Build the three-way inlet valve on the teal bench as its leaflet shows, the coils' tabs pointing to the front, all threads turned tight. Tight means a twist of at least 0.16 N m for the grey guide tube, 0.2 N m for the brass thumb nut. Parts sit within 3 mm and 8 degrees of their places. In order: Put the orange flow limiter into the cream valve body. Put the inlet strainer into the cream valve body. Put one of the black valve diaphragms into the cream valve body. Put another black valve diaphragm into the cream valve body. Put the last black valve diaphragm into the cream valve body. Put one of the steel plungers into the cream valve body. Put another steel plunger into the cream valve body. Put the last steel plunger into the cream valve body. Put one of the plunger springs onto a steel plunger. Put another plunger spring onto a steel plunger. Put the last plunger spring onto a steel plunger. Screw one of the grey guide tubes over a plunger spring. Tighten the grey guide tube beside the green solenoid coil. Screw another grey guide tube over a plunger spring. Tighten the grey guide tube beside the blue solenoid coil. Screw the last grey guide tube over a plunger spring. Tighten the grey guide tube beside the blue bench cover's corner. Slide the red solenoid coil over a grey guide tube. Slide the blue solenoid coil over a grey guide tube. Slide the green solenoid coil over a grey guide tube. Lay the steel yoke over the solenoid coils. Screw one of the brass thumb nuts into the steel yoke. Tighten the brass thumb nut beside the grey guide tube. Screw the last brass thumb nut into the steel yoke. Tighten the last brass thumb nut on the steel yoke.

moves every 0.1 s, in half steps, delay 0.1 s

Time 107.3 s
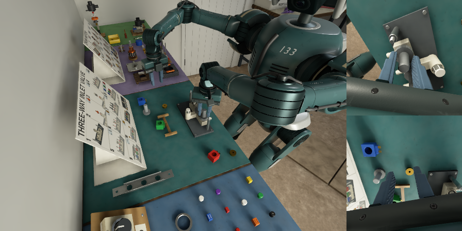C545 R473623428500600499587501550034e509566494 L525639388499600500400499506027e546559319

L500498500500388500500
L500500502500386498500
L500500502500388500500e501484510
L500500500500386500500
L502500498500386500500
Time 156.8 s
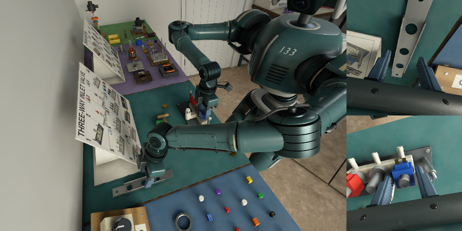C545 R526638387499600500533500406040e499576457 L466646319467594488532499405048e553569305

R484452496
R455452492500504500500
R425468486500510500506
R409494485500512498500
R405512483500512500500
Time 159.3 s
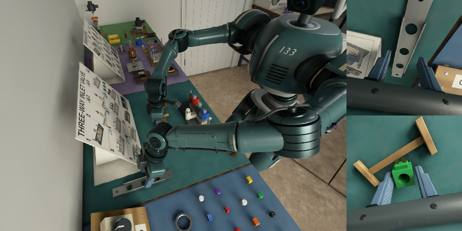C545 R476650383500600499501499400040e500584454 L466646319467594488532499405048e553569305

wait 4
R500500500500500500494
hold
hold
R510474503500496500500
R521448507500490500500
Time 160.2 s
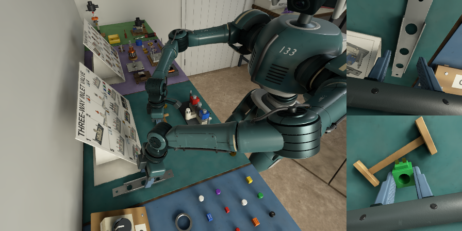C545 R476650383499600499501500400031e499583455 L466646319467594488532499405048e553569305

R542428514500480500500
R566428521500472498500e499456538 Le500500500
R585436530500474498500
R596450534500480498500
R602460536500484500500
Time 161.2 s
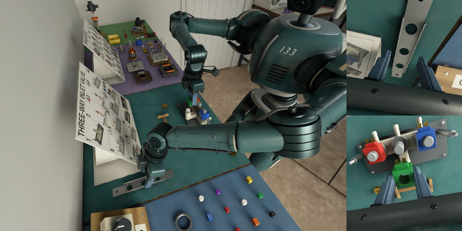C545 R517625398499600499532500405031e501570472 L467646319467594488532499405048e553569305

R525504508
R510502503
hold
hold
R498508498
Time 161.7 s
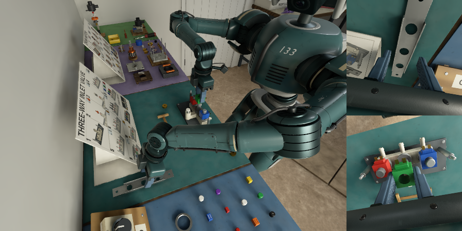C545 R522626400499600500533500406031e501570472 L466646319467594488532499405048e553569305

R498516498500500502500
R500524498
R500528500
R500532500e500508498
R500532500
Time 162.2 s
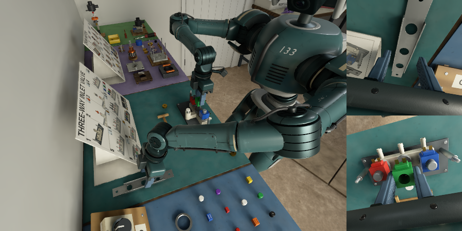C545 R522631399499600500533500406031e500573471 L466646319467594488532499405048e553569305

R500530500
R500526500
R500522500
R500514500
hold
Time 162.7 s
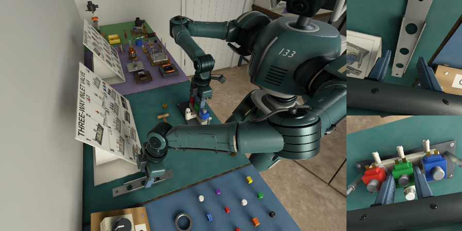C545 R522638399499600500533500406031e500576471 L466646319467594488532499405048e553570305

hold
R500502500500500500510 L494516499500500500496
R500502500500500500509 L490528499
L488532496
L490524497
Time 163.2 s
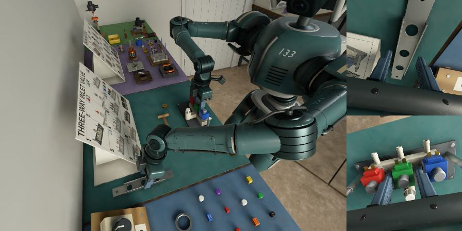C545 R522639399499600500533500406040e500576471 L465650318467594488532499405044e551573307

L494514499
L498506500
hold
L500500500500500502483
hold
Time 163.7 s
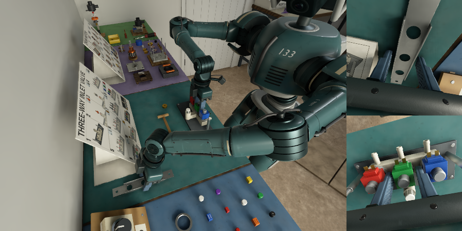C545 R522639399499600500533500406040e500576471 L464653318467594488532499405044e551574307

hold
hold
hold
L500498500500500500492
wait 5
L500498500
hold
hold
R500472500 L510470503500502500500
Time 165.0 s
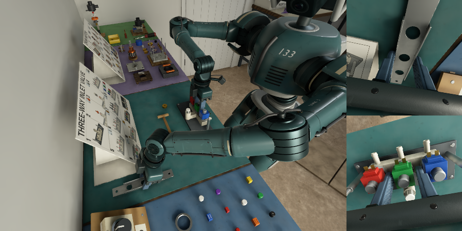C545 R522639399499600500533500406040e500576471 L464653318467593488532499405034e551574307

R495444503500496500500 L521438507
R476424513500482500500 L541408514500506500500
R454428528500466500500 L559398524502508498500
R427452544500442500500 L568394536502510500500
R409480556500422500500 L572404550500516500500
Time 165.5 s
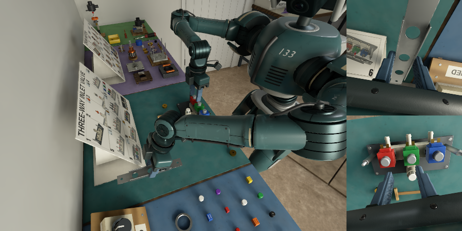C545 R513623405498600499555500416040e503570480 L475631323466593490527500404034e561559299

R398496563500412500500 L572434577500538498500e541448481
R394502564502410500500 L571462603500560498500
R394504564502410500500 L568484618500570500500
R399502561502414500500 L566496622500572500500
R410502554500424500500 L564500624500570498500
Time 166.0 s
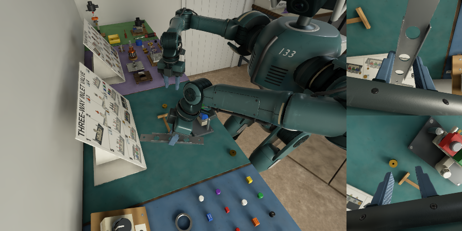C545 R484623422500600499599500486040e508573493 L495621351466594508472498404034e567551296

R423502546500434502500 L565502626500570498500
R447502533500454502500 L566500624500570500500e474498527
R465500521502470502500 L568500622500570500500e469500534
L568500622500570500500e464502539
R496500501500494500500 L564502618500568498500e457510547
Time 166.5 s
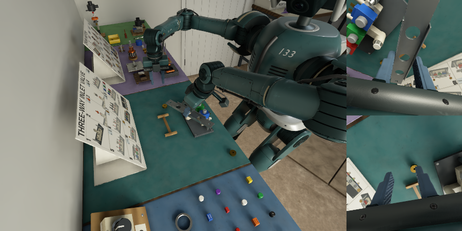C545 R473623428499600500599501516040e509575495 L510622380476594524425498434034e560551303

L560506607502564498500e457516549
R500500500 L550514588502556500500e461522545
L532528557502534500500e471522532
L516534528e481518522
L505522509500502500500e493506507
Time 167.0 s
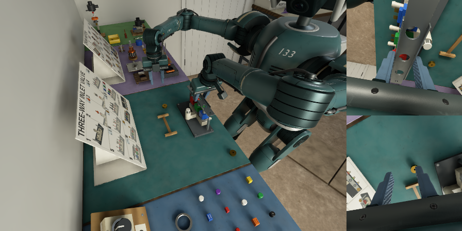C545 R473623428499600499599501517040e509574495 L521627400488594532405499467034e551556313

L502508502500500500500
hold
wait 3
L500508498
L500516500
L500524500
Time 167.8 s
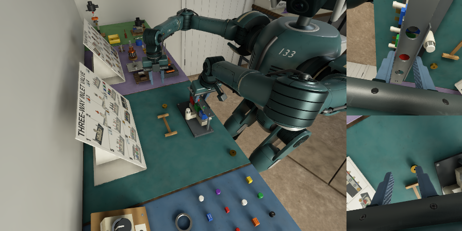C545 R473623428499600499599501517040e509575495 L521629400488594532405499467034e551557314

L498526500
L500520500
L500512500
hold
hold
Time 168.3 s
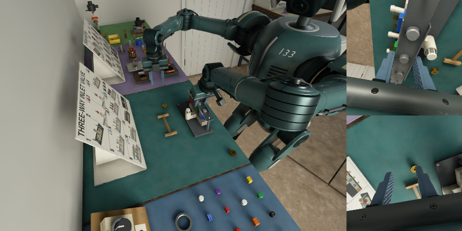C545 R473623428499600499599501517040e509575495 L521634400488594532405499468034e550559314

hold
hold
L500500500
L500502500
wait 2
R503514492500482500500 L500502500500500500510
R508532485500460500500e495504491
R515548476500440500500
R518556472500426500500 L500496498
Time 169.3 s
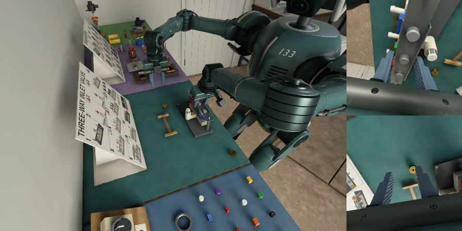C545 R474627426499600499594501535040e508576493 L521634400488594532405499467044e550559314

R521564469500418500500 L505472497
R521564469500418500500 L511448491500496500500
R518556472500428500500 L525456477496472497500
R515544476500440502500 L539480463493446495496
R510532483500456502500 L553506453491430493500
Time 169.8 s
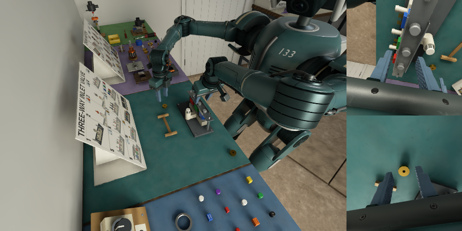C545 R479642418499600500551501586040e506582489 L525627397485594529410499455043e554551311

R508520489500472500500 L560520448489422492500e522450505
R503510496 L564528444491420491500e517460508
R500504500500496500500 L566530443491418489500
L561530438495418489500
L553532435496420487500
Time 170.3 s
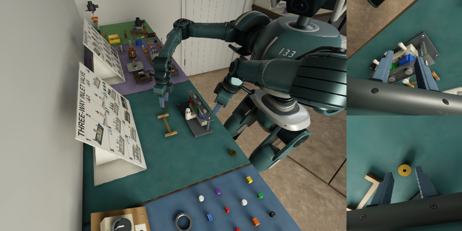C545 R480646417499600500535501594040e505583487 L541632383479597508460499409040e558543311

L542532433498420488500e513506478
L529530433500420486500e518508470
R500498500 L518528430502420488500
L512528427504418486500
L506530426504420488500
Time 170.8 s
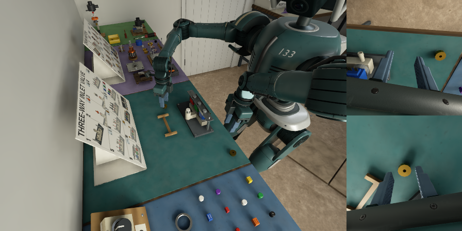C545 R480646417499600499535501594040e505583488 L549640365488599497530500405040e564547301

L502530428506422489500
L501526436507430491500e551540438
L501522446507440493500e550544442
L502516460505456497500e540536459
L502510474502472498500e528528476
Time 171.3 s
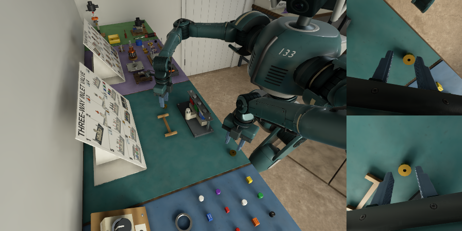C545 R480646416499600499535501594040e505583488 L550647348498600499581501441040e577557286

L500504488500486498500e514518486
hold
hold
hold
hold
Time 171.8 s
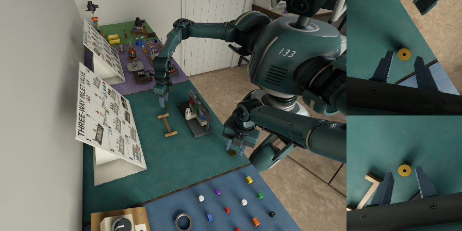C545 R480646417499600500535501594040e505583488 L550648346499600499586500449040e579559285

L500514502500502500493
L500526502
L500530502
L500522500e497524495
L500512500
hold
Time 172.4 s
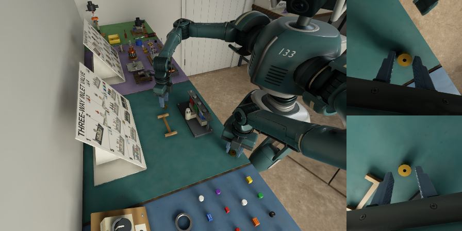C545 R480646417499600500535501594040e505583488 L550653346500600499585500448033e577564285

L500500500500500502500
L500500500500500502484
hold
L500500500
hold
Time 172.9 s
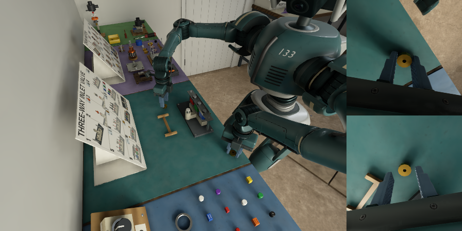C545 R480646416499600500535501594040e505583488 L550653346499600499585501448025e577564285

hold
L500500500500500500491
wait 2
L495480509
L485458522500498500500
L472442543500494500500
L462440557500492498500
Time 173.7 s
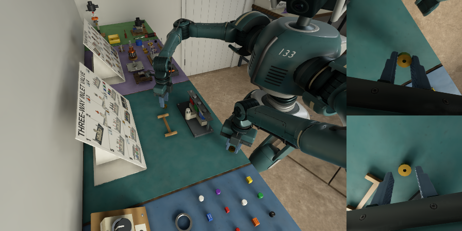C545 R480646416499600500535501594040e505583488 L547646350498600499586501449024e574560287

L457438565500490498500
L456440567500490500500e452462554
L456442567502490502500e458462557
L454442568502490500500
L454450566500490500500
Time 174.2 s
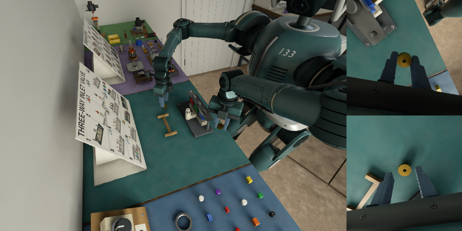C545 R480646417499600500535501594040e505583487 L534629370499600500591501458024e562551301

L459462561500490500500
L472490543
L485514522
L495518507
L498508502
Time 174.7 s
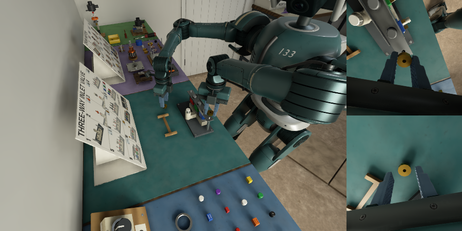C545 R480646416499600500535501594040e505583487 L529628378499600500592501462024e555550310

R500500500
hold
L500502500
L500508500
L500514498
L500516498
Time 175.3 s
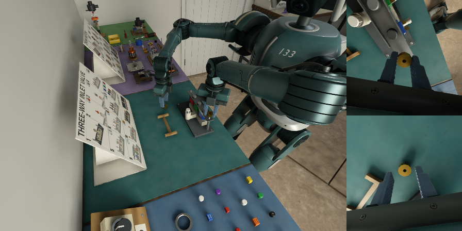C545 R480646416499600500535501594040e505583487 L529630377499600500592501461024e555551310

L500514500
L502512500
L500508500
L500504500
hold
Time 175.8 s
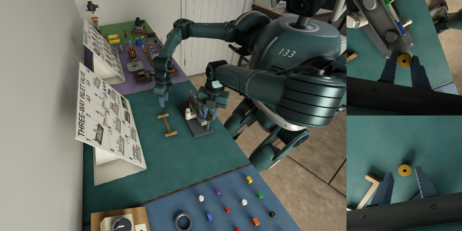C545 R480646416499600500535501594040e505583487 L529632377499600500592501461024e554552311

hold
L500502500500544500500
L500502500500590500500
L500502500500612500500
L500502500500616500500e499514492
L500502500500616500500
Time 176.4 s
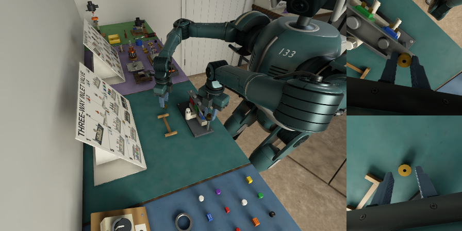C545 R480646416499600500535501594040e505583487 L529632377499600500553500416023e554556309

L500502500500616500500
L500502500500614500500
L500502500500614500500
L500502500500614500500e499512496
L500504500500616500500
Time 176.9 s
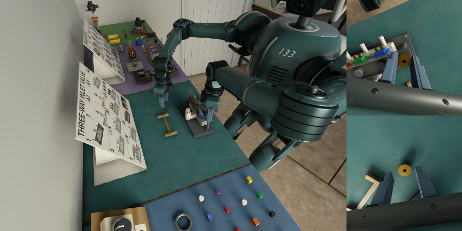C545 R480646416499600500535501594040e505583487 L529633377499600500455499411023e553560308

L500504500500614500500
L500504500500614500500
L500504500500616500500e498512500
L500504500500616500500
L500504500500614500500
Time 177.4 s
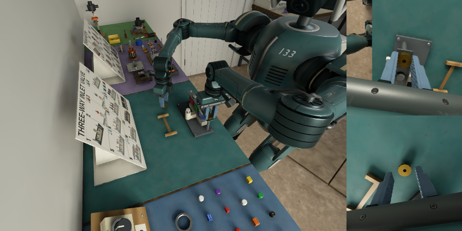C545 R480646416499600500535501594040e505583487 L529633377499600500400499492023e553563307

L500504500500616500500e498510500
L500504500500616500500
L500504500500614500500
L500504500500616500500
L500504500500616500500e501506496
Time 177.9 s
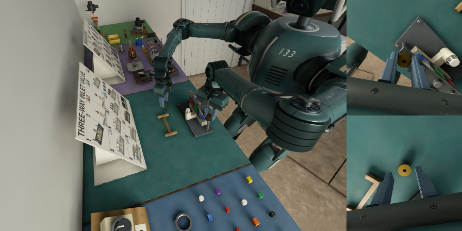C545 R480646416499600500535501594040e505583487 L529633377499600500442500581023e552566306

L500504500500616500500
L500504500500614500500
L500504500500614500500
L500504500500616500500e501506496
L500504498500616500500
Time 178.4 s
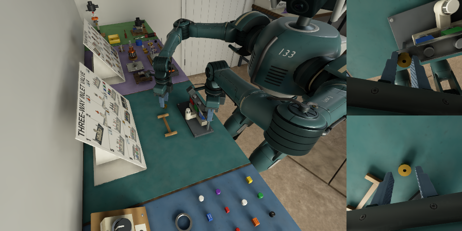C545 R480646416499600500535501594040e505583487 L529633378499600500549501587023e552568306

L500504498500600500510
L500504498500524500500
L500502500500442500500
L500500500500396500500
L500498500500388500500e502486498
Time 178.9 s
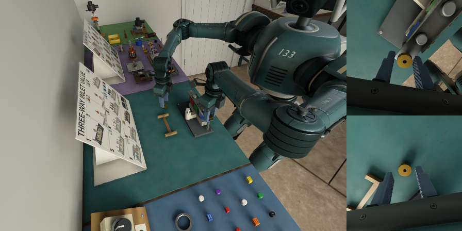C545 R480646416499600500535501594040e505583487 L529633377499600500558501581033e552568306

L500498500500388500500
L500500502500386500500
L500500500500386500500
L500500500500388500500
L500500500500388500500e502488500
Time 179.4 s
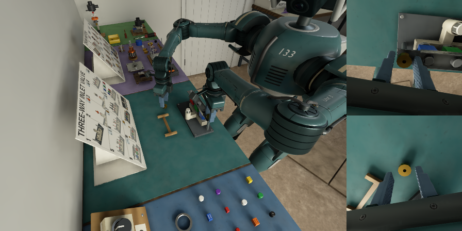C545 R480646417499600500535501594040e505583487 L529633377499600500462500592033e552566306

L500500500500386500500
L500498500500386500500
L500500500500388500500
L500500500500386500500
L500500500500386500500e502484502
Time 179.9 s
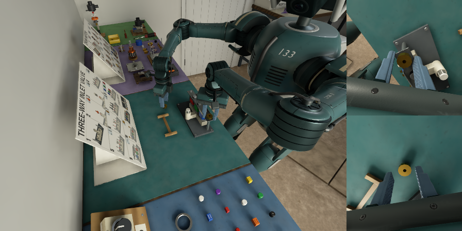C545 R480646416499600500535501594040e505583487 L529633377499600500401499517033e553564307

L500500500500386500500
L500500502500388500500
L500500500500386500500
L500498500500388500500
L500498500500388500500
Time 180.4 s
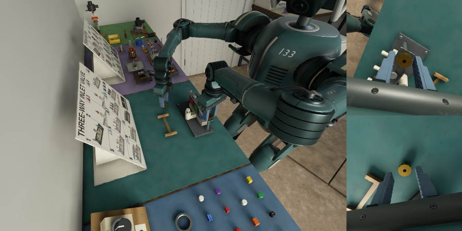C545 R480646416499600500535501594040e505583487 L529633377499600500434499425033e553560308

L500500500500388500500e501484506
L500500500500386500500
L500500500500386500500
L502500500500388500500
L500500500500388500500e503480508
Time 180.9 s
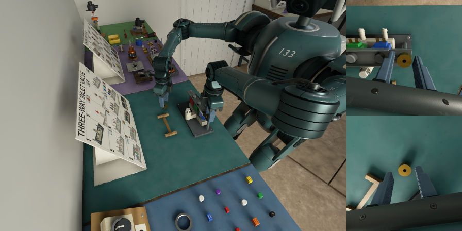C545 R480646416499600500535501594040e505583487 L529633377499600500529500404033e553557309

L500500500500386500500
L500498500500386500500
L500500500500386500500
L500500500500396500500
L500500500500432500500
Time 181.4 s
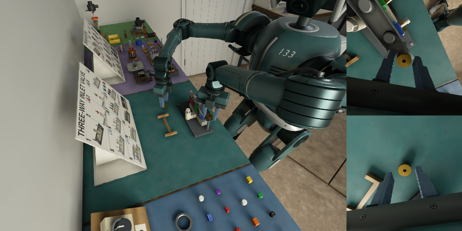C545 R480646416499600500535501594040e505583487 L529633377499600500596501474033e554552311

L500500500500472498500
hold
hold
L500500500500546500484
L500500500500592502500e499510494
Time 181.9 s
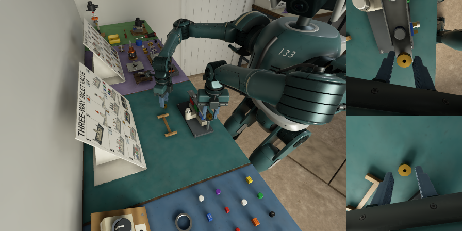C545 R480646416499600500535501594040e505583487 L529633377499600500600501492033e554552311

L500500500500614500500
L500500500500612500500
L500500500500614500500
L500500500500614500500
L500500500500614500490e499512494
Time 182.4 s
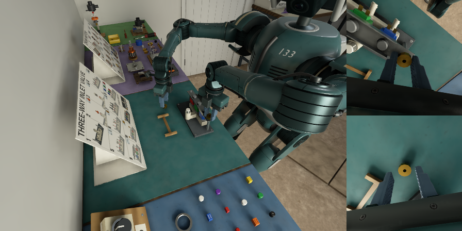C545 R480646416499600500535501594040e505583487 L529633377499600499548500412025e553557309

L500500500502614500500
L500500500500614500500
L500500500500612500500
L500500500500614500500e501508494
L500500500500614500500
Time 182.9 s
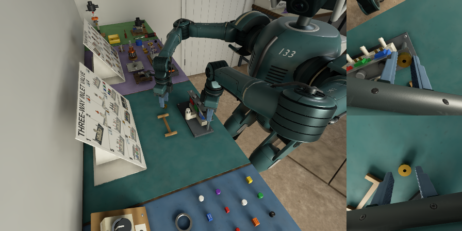C545 R480646416499600500535501594040e505583487 L529633377499600499442499419025e553560308

L500500500500614500500
L500500500502614500500
L500500500500612500500
L500500500500614500500e498508500
L500500500500614500500
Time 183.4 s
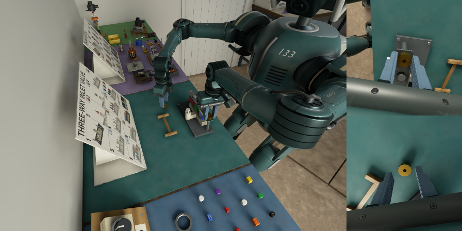C545 R480646416499600500535501594040e505583487 L529633377499600500400499496025e553563307

L500500500500612500500
L500500500500614500500
L500500500500614500500e500506498
L500500500500612500500
L500500500500614500500
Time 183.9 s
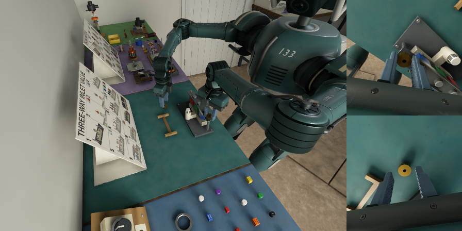C545 R480646416499600500535501594040e505583487 L529633378499600500444500583025e553566307

L500500500500614500500
L500500500500614500500e500504498
L500500500500612500500
L500500500500612500500
L500500500500612500500
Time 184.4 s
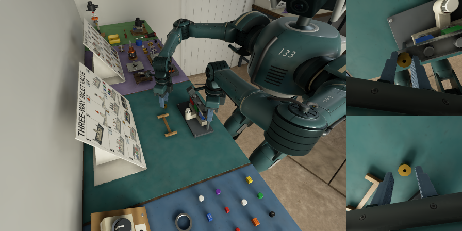C545 R480646416499600500535501594040e505583487 L529633378499600500541501591025e552568306

L500500498500598500510
L500500498500524500508e503496496
L500500500500442500500
L500500500500396500500
L500500500500386500500
